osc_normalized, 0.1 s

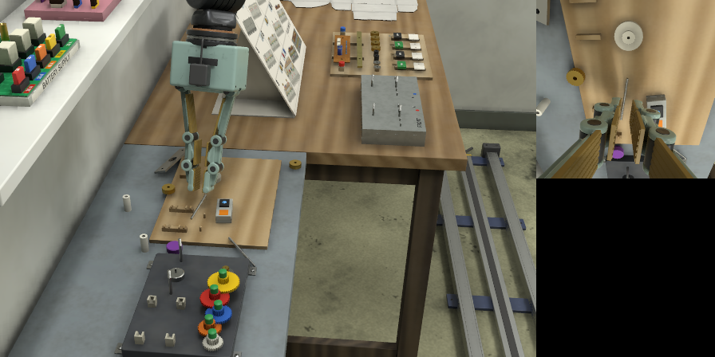R 780 -227 62, 5 38 -92, -99 15 1, 14. Base. Camera 542 870 759, 9 -84 -53, -99 -10 0

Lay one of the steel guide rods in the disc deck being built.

[0.008, 0.001, -0.011, 0.000, 0.000, 0.000, 0.84, 0.000, 0.000, 0.000]
